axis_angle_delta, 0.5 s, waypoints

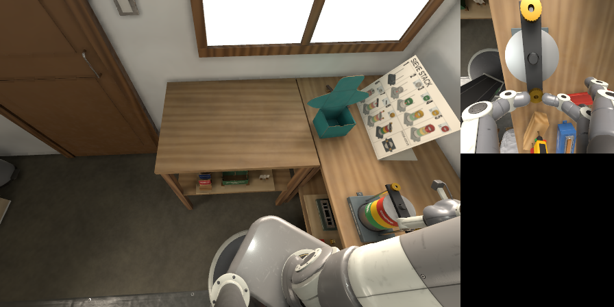R 380 -261 208, 4 -8 -100, 47 -88 9, 20, tips 0 -25 158, 30 98 175, 0 18 161, -30 98 175. Base. Camera -3 190 874, 41 24 -88, 51 -86 0

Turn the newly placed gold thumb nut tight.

position: -0.4 0.0 -0.1; rotation: 0.00 0.01 -1.00 54.8; gripper: 0.5; thumb: 0.0 0.9 -0.5; index: 0.0 -0.3 0.1; middle: 0.0 -1.7 -1.0; ring: 0.0 -0.4 0.2
base: 0.0 0.0 0.0
